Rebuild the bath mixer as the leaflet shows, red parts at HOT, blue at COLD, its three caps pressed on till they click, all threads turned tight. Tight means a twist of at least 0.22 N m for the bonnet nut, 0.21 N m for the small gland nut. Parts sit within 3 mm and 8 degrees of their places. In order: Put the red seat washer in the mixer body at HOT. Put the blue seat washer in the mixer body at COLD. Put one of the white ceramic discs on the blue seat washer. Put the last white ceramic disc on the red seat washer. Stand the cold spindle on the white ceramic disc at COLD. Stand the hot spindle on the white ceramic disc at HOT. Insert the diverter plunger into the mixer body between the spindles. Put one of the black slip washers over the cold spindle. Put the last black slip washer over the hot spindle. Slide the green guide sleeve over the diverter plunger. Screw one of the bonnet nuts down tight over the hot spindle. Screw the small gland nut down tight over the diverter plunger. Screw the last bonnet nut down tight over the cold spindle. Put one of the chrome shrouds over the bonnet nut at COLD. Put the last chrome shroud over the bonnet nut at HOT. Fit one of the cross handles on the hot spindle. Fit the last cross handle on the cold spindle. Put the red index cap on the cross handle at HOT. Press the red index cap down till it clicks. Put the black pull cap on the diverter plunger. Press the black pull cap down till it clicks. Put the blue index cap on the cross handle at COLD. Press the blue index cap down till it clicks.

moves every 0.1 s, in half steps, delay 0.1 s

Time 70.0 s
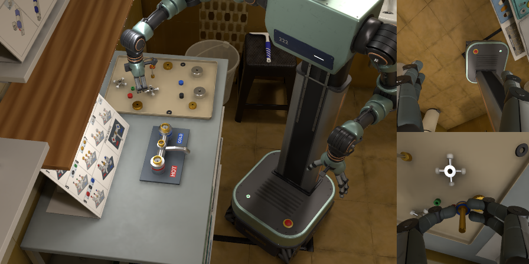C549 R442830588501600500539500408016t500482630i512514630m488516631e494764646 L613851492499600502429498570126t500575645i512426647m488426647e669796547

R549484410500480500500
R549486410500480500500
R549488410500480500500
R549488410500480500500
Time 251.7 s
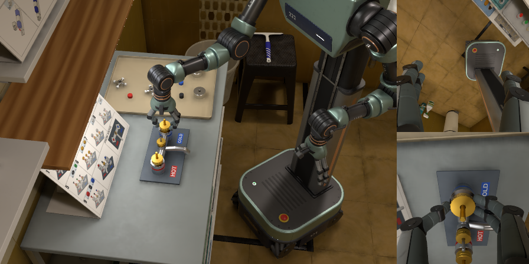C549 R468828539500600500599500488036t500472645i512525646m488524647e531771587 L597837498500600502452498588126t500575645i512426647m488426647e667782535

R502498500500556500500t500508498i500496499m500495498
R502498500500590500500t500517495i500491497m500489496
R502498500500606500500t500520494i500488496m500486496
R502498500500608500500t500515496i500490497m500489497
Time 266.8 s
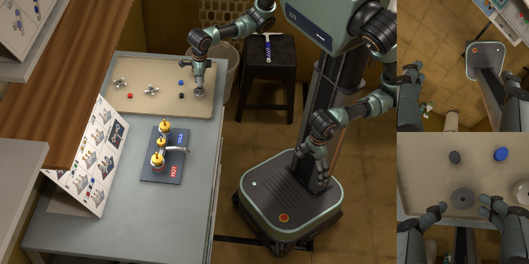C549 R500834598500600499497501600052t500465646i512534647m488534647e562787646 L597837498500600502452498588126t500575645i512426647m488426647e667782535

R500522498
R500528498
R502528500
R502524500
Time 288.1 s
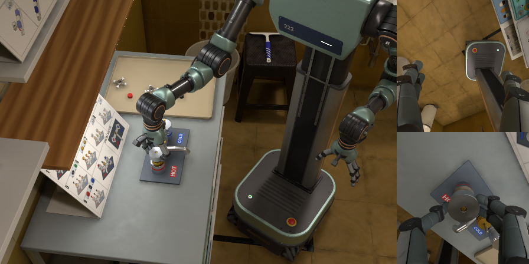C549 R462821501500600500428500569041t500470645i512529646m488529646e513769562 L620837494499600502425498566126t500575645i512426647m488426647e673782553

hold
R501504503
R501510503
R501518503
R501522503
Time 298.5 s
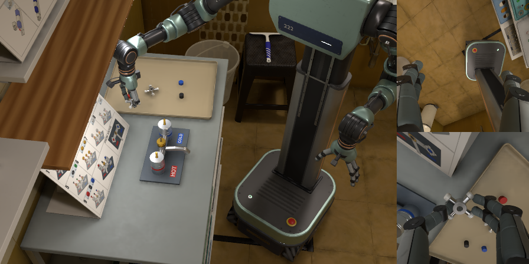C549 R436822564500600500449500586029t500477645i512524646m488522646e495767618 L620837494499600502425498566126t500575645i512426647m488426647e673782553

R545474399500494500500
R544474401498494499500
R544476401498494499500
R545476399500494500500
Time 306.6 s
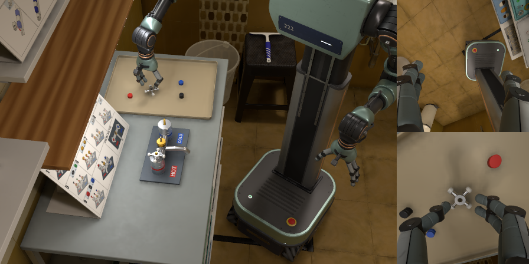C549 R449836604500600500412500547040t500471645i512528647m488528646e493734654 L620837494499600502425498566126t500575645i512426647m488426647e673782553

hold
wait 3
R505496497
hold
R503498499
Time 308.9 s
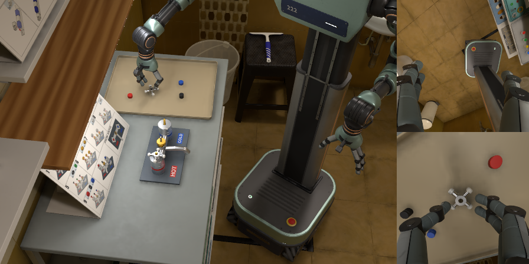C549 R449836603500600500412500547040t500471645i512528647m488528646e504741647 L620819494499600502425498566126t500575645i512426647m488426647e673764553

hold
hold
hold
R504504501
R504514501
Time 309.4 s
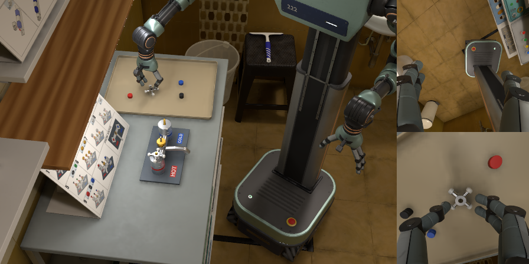C549 R449836603500600500412500547040t500471645i512528647m488528646e505741647 L620818494499600502425498566126t500575645i512426647m488426647e673763552

R501522503
R501524503
R502522501
R503516499
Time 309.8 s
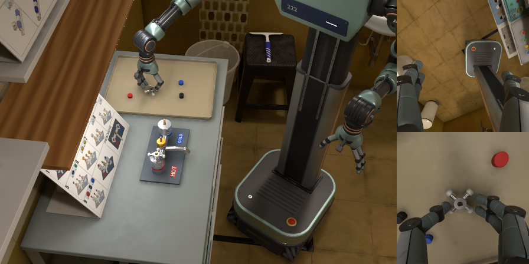C549 R449841604500600500412500547040t500471645i512528647m488528646e506745644 L620818494499600502425498566126t500575645i512426647m488426647e673763552

R503510499
R502504501
hold
R502498501
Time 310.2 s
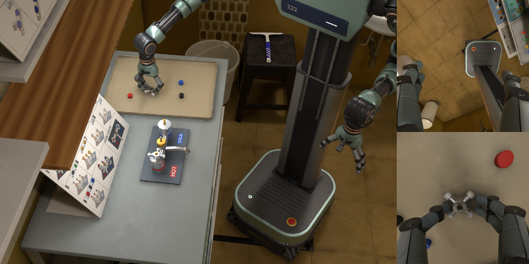C549 R449843604500600500412500547040t500471645i512528647m488528646e507747642 L620818494499600502425498566126t500575645i512426647m488426647e673763552

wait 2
Rt500504500i500495500m500495500
hold
Rt500504500i500495500m500495500
Rt500504500i500495500m500495500
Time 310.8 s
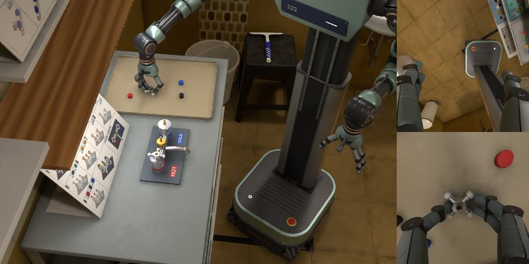C549 R449843604500600500412500547032t500474645i512524647m488524647e507747642 L620818494499600502425498566126t500575645i512426647m488426647e673763552

Rt500502500i500498500m500498500
Rt500507498i500494498m500494498
Rt500513496i500490497m500490497
Rt500515495i500489496m500489496
Rt500515495i500488497m500488497
hold
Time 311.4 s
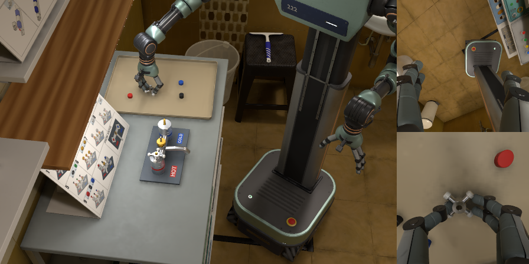C549 R449843604500600500412500547029t500476645i512523646m488523646e507747642 L620818494499600502425498566126t500575645i512426647m488426647e673763552

hold
R503490499
R503480497
R504464487
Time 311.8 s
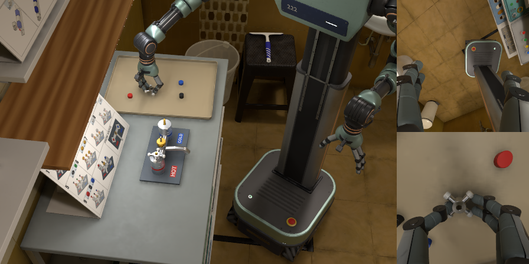C549 R449842603500600500412500547029t500476645i512522647m488522647e507746643 L620818494499600502425498566126t500575645i512426647m488426647e673763552

R509452471497498501500
R518446443497486501500
R525446422500474500500
R527448408500464500500
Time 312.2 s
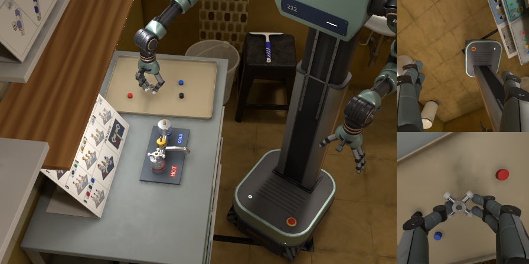C549 R451833595499600499409500540029t500476645i512522647m488522647e505743645 L620818494499600502425498566126t500575645i512426647m488426647e673763552

R526450405500456500500
R529452404500452500500
R529454404500452500500
R529458404500450500500
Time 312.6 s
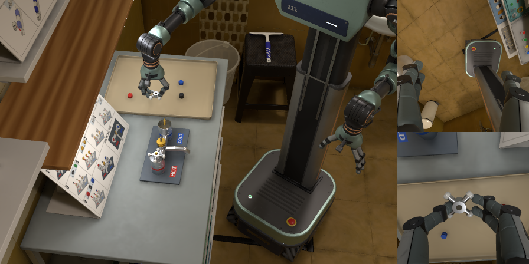C549 R457822574500600499400500509029t500476645i512522647m488522647e506750637 L620818494499600502425498566126t500575645i512426647m488426647e673763552

R529458402500450500500
R529462402500452500500
R529468404500452500500
R526476412500450500500
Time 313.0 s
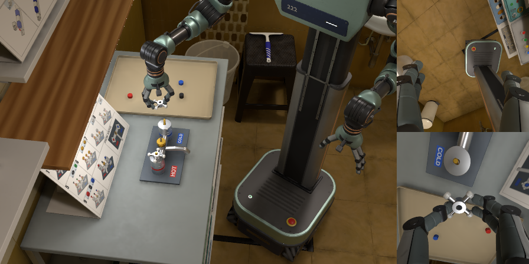C549 R462814553500600499404500472029t500476645i512522647m488522647e510760619 L620818494499600502425498566126t500575645i512426647m488426647e673763552

R521488429500452500500
R515502452500460500500
R510512476500470500500
R505510491500482500500
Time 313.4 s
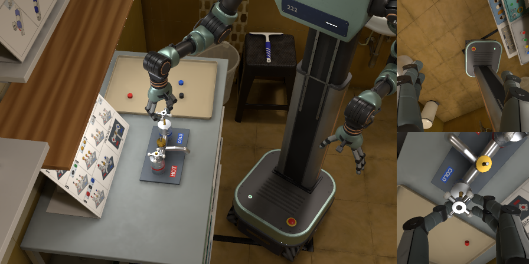C549 R466813539501600499418500443029t500476645i512522647m488522647e515764602 L620818494499600502425498566126t500575645i512426647m488426647e673763552

hold
hold
hold
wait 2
R501498503
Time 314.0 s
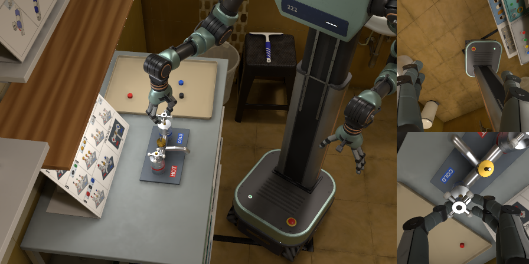C549 R466814539501600499421500439029t500476645i512522647m488522647e516765600 L620818494499600502425498566126t500575645i512426647m488426647e673763552

hold
hold
R501498503
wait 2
R502500501
R500502500500498500500
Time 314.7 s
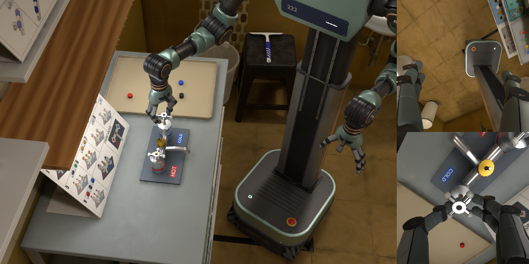C549 R466815539501600499421500439029t500476645i512522647m488522647e516765601 L620818494499600502425498566126t500575645i512426647m488426647e673763552

R502506501
R502508501
R501506503
R501504503
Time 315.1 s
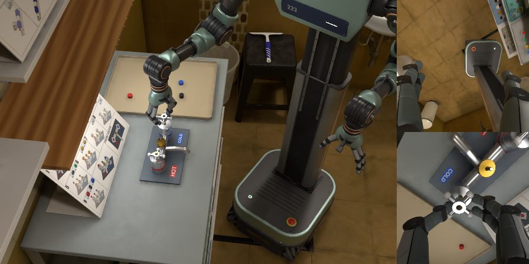C549 R466816539501600499421500438029t500476645i512522647m488522647e516765600 L620818494499600502425498566126t500575645i512426647m488426647e673763552

hold
hold
hold
R502506501
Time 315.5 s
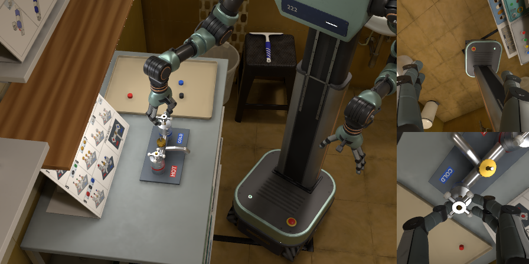C549 R466817539501600499421500438029t500476645i512522647m488522647e516765600 L620818494499600502425498566126t500575645i512426647m488426647e673763552

R502514501
R502520501
R504522501
R502514501
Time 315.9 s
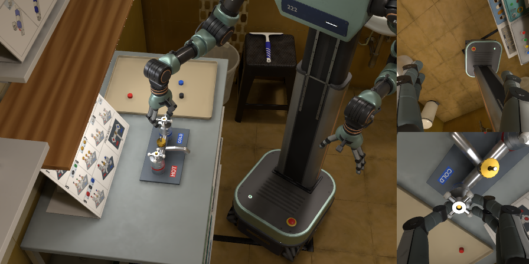C549 R466821539501600499421500438029t500476645i512522647m488522647e517765600 L620818494499600502425498566126t500575645i512426647m488426647e673763552

R501508503
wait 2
Rt500511497i500491498m500491498
Rt500504499i500497499m500497499
Rt500499500i500501500m500501500
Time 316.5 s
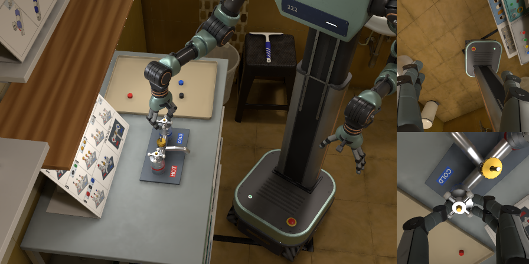C549 R466823539501600499421500438029t500476645i512523647m488523647e518765600 L620818494499600502425498566126t500575645i512426647m488426647e673763552

Rt500498500i500502500m500502500
Rt500497500i500503500m500503500
Rt500496500i500504500m500503500
Rt500497500m500503500
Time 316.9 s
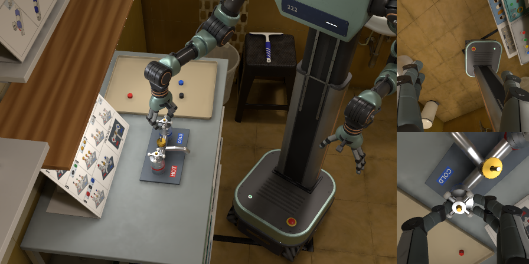C549 R466823539501600499421500438034t500474645i512525647m488525647e518765600 L620818494499600502425498566126t500575645i512426647m488426647e673763552

Rt500499500i500503500m500503500
hold
hold
R502484501t500502501i500497500m500497500
R499470504t500503499i500496499m500496499
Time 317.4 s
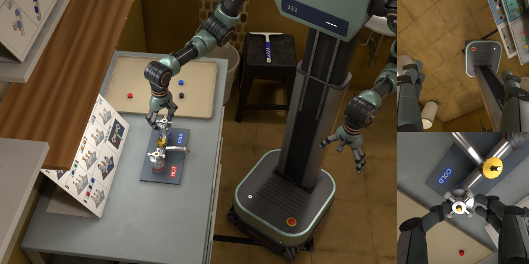C549 R466822539501600499421500438040t500471645i512528647m488528647e517765600 L620818494499600502425498566126t500575645i512426647m488426647e673763552

R489468520501500503500t500502500i500497500m500497500
R477476539m500499500
R461492563502506501500
R450508578500512500500
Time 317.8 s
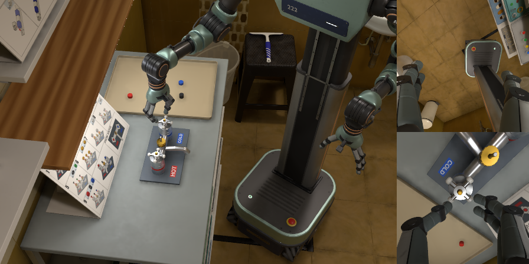C549 R461817547499600500420500440035t500473645i512526647m488526647e512763607 L620818494499600502425498566126t500575645i512426647m488426647e673763552

R448518584500516500500
R448520582500520500500
R448522584500522500500
R448524582500522500500
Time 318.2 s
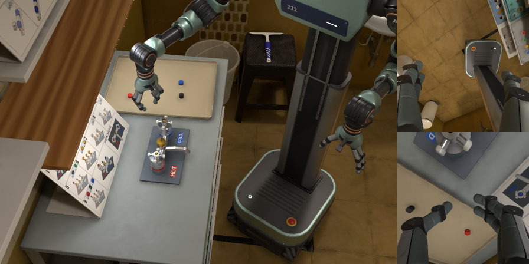C549 R451821563500600500414500450035t500473645i512525647m488526647e507758618 L620818494499600502425498566126t500575645i512426647m488426647e673763552

R449524580499522502500
R448526582499522502500
R451528581500522500500
R452528579500522500500
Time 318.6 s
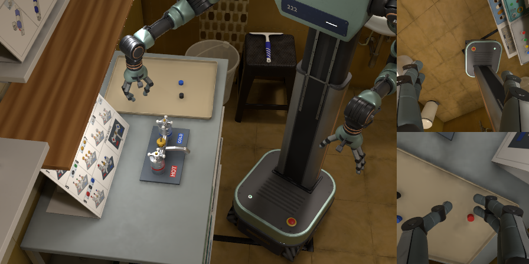C549 R439828581500600500406500465035t500473645i512525647m488526647e501751626 L620818494499600502425498566126t500575645i512426647m488426647e673763552

R458526566499522502500
R465526556499522502500
R477522539499518502500
R487516521502514501500
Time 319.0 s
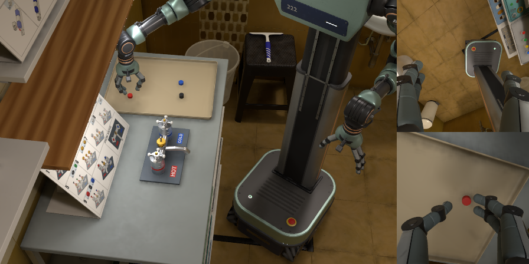C549 R430834594500600500402500481035t500473645i512525647m488526647e497748627 L620818494499600502425498566126t500575645i512426647m488426647e673763552

R497508510502508501500
hold
hold
hold
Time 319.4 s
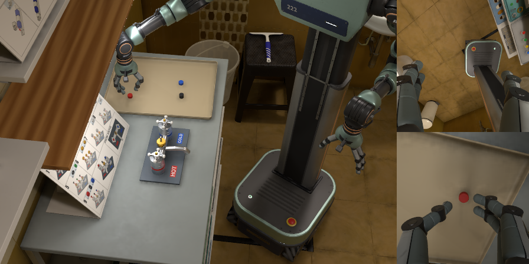C549 R428836596500600500401500486035t500473645i512525647m488526647e497748625 L620818494499600502425498566126t500575645i512426647m488426647e673763552

hold
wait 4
R504504499t500505500i500494500m500495500
R504514499
R503522499t500505500m500495500
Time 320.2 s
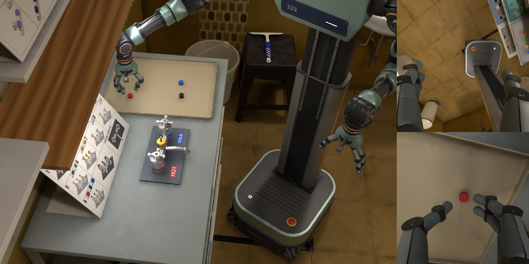C549 R429836596500600500401500486033t500474645i512524647m488525647e497748625 L620818494499600502425498566126t500575645i512426647m488426647e673763552

R503524499i500498499m500498499
R503520497t500507498i500494498m500494498
R502514501t500502499i500498499m500498499
R502510501t500505498i500495499m500496499
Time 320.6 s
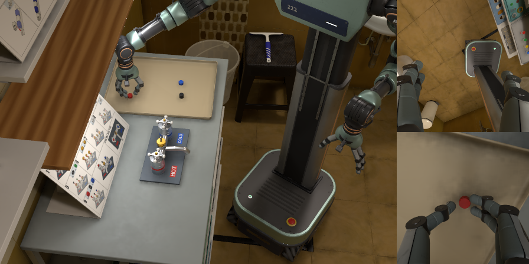C549 R429842596500600500401500486019t500482644i512517646m488518646e496749619 L620818494499600502425498566126t500575645i512426647m488426647e673763552

R504506501t500498501i500502501m500501501
hold
hold
Rt500498501
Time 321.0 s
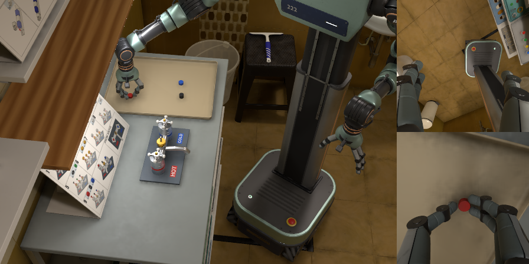C549 R429843596500600500401500486021t500480645i512519646m488518646e497750618 L620818494499600502425498566126t500575645i512426647m488426647e673763552

hold
Rt500503500i500496500m500497500
Rt500505500m500496500
Rt500505500i500495500m500496500
Rt500505500i500495500m500496500
Rt500499500i500498500m500501500
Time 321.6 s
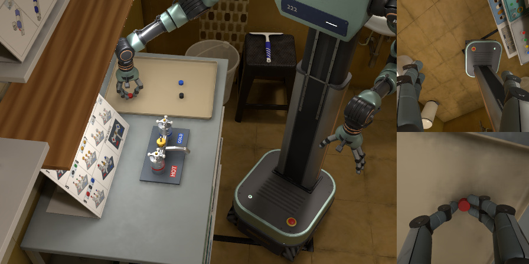C549 R429843596500600500401500486014t500484646i512515647m488516647e497750619 L620818494499600502425498566126t500575645i512426647m488426647e673763552

Rt500504498i500498499m500497499
Rt500508497i500496498m500495498
Rt500508497
Ri500495498m500494498
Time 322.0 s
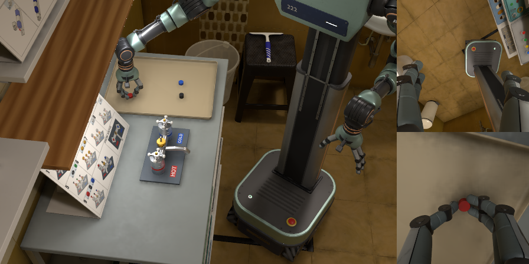C549 R429843596500600500401500486012t500485645i512514647m488515646e497750619 L620818494499600502425498566126t500575645i512426647m488426647e673763552

hold
hold
R502490501
R503480497
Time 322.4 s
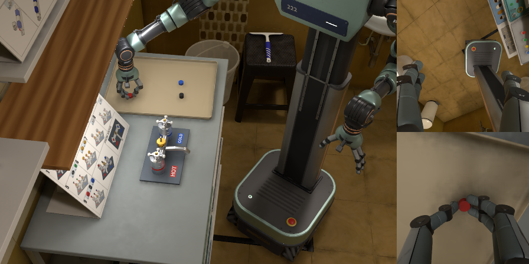C549 R429843596500600500401500486012t500485645i512514646m488515646e497750619 L620818494499600502425498566126t500575645i512426647m488426647e673763552

R507468485
R514462469
R525460443500498500500
R533462422500494500500
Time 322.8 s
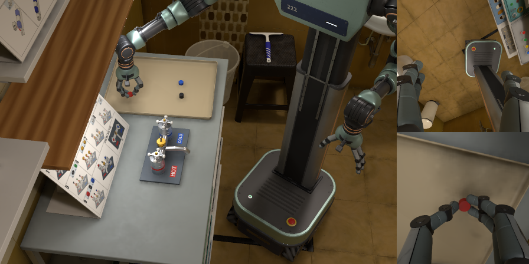C549 R430837591500600501401500485012t500485645i512514646m488515646e497749622 L620818494499600502425498566126t500575645i512426647m488426647e673763552

R536466409500488500500
R537468405498486499500
R536468407498486499500
R536470409500486500500
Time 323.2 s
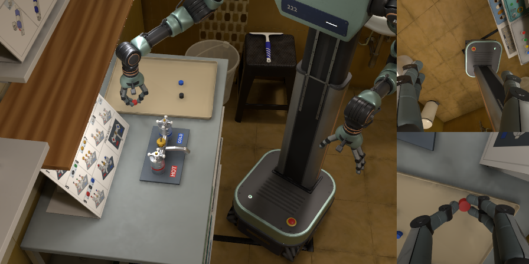C549 R438830571500600500403500477012t500485645i512514646m488515646e500753618 L620818494499600502425498566126t500575645i512426647m488426647e673763552

R536472409500486500500
R536472409500486500500
R536472409500486500500
R536474407500486500500
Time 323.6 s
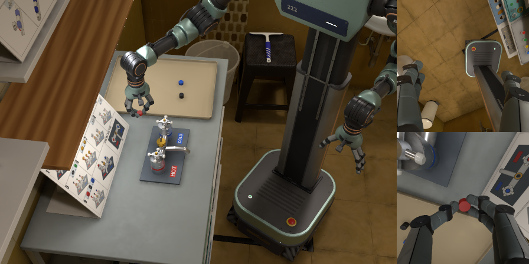C549 R446823549500600500406500466012t500485645i512514646m488515646e505758602 L620818494499600502425498566126t500575645i512426647m488426647e673763552

R536476409500486500500
R536476409500486500500
R536476409500486500500
R537476405500486500500
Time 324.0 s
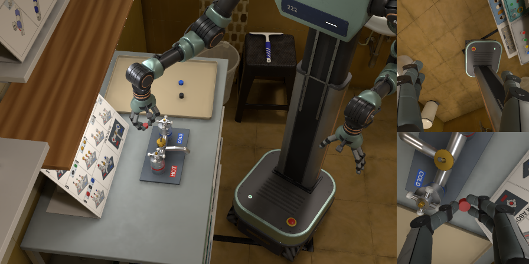C549 R452819531500600500410500457012t500485645i512514646m488515646e508759590 L620818494499600502425498566126t500575645i512426647m488426647e673763553

R536478409500486500500
R537478411500486500500
R533482418500486500500
R526488431500486500500
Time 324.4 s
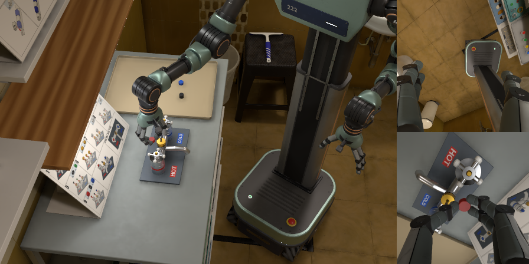C549 R460814509500600500415500447012t500485645i512514646m488515646e513754569 L620818494499600502425498566126t500575645i512426647m488426647e673763553

R519496454498488499500
R513500473498492499500
R506500489500496500500
hold
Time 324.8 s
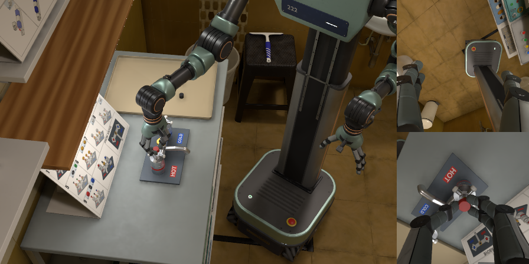C549 R463814501500600500419500441012t500485645i512514646m488515646e514751562 L620818494499600502425498566126t500575645i512426647m488426647e673763553

R501498503
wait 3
R499498502
R499500504
hold
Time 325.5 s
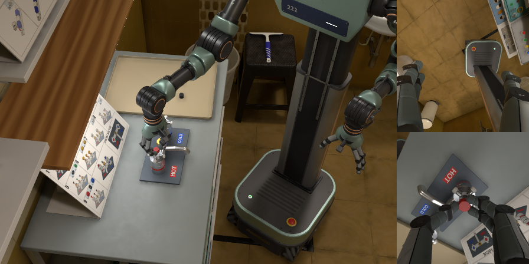C549 R463814501500600500419500441012t500485645i512514646m488515646e514751562 L620818494499600502425498566126t500575645i512426647m488426647e673763553

hold
hold
R502500501
R502502501
R501504503
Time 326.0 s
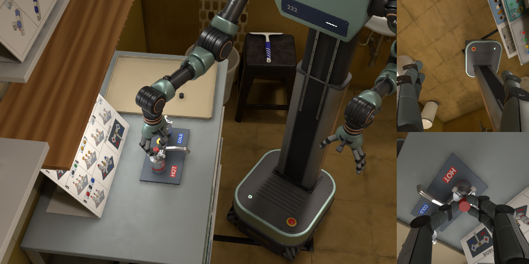C549 R463815501500600500419500441012t500485645i512514646m488515646e513751562 L620818494499600502425498566126t500575645i512426647m488426647e673763553

R499506502
R499508502
R502506501
R501506503
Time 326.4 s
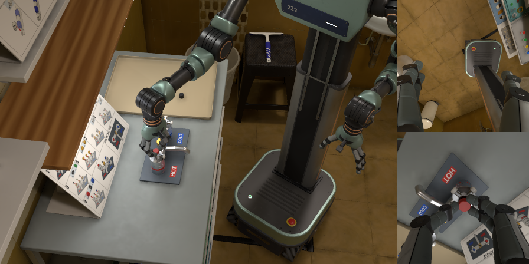C549 R463817501500600500419500441012t500485645i512514646m488515646e513751562 L620818494499600502425498566126t500575645i512426647m488426647e673763553

hold
hold
R501498503
hold
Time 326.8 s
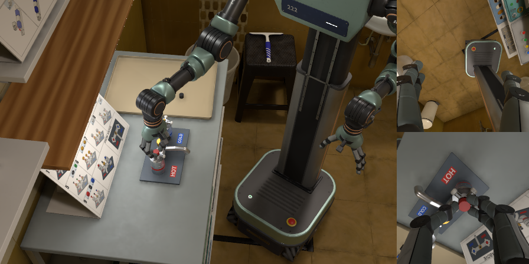C549 R463818501500600500419500441012t500485645i512514646m488515646e513751562 L620818494499600502425498566126t500575645i512426647m488426647e673763553

hold
Rt500503499i500498499m500497499
Rt500501500i500499500m500499500
Rt500498500i500501500m500502500
Rt500497500i500503500m500503500
